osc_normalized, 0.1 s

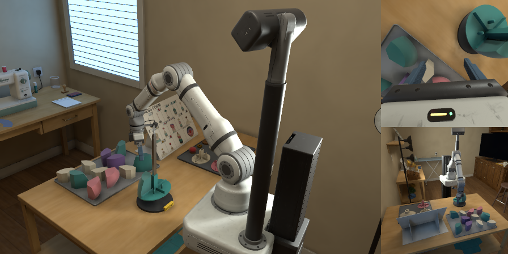R 613 -142 162, -17 6 -98, -67 73 15, 86. Base. Camera -305 964 977, 46 -78 -42, -86 -52 4

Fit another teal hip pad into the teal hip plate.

[0.052, -0.112, -0.025, 0.079, -0.010, -0.160, -0.57, 0.000, 0.000, 0.000]
